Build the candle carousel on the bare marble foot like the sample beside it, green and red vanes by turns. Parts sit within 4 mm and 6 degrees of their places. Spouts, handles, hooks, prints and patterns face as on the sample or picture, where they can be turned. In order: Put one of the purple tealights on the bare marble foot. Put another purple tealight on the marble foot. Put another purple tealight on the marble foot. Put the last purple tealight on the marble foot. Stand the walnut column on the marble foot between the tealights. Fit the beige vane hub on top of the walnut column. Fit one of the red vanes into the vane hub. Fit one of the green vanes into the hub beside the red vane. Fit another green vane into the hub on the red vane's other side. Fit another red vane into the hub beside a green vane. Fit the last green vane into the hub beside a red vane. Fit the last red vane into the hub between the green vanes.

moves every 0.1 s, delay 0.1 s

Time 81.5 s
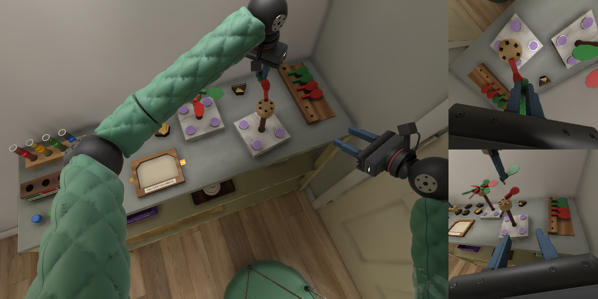C565 R568649330446547570579500561047e614682180 L515645378503600506410500544010e418620298

L489504488496466501500e489491500
L493506488495466500500e491488503
L496505490494466500500e494490503
L499506490493467499500e500499500
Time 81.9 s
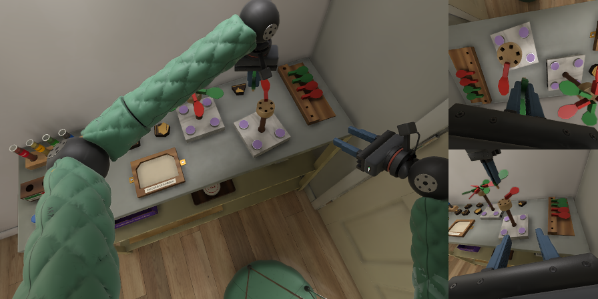C565 R568649330446547570579500561047e614682181 L510648373500600502400500496010e412616296

L501507490493466498500e499499500
L504507492493467496500e500503498
L506506493493468495500e504511495
L508508493493470495500e507518492
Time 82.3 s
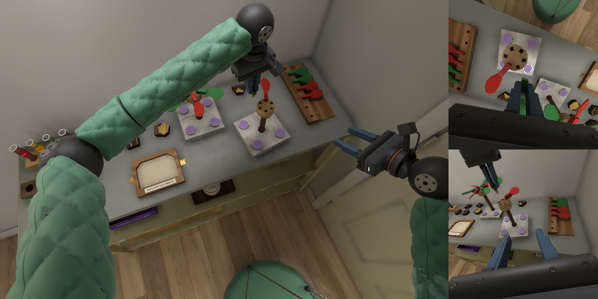C565 R568649330446547570579500561047e614682180 L510651369505600493414500449010e410615296

L509507495494473495500
L508505497496479496500
L506503497497485497500
L503500498499492498500
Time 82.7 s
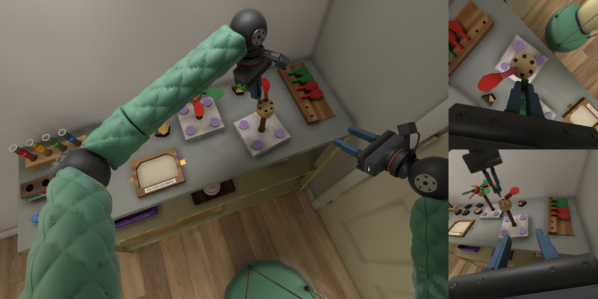C565 R568649330446547570579500561047e614682180 L513654368516598488439500421010e412622292

L501499499500497499500
L501499499
hold
hold
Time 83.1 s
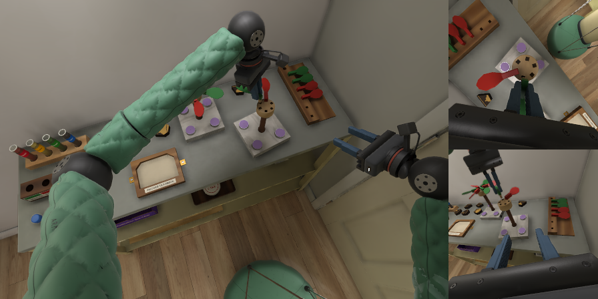C565 R568649330446547570579500561047e614682180 L514655368518598488445500416010e412624291

hold
L502498499
hold
L502499498
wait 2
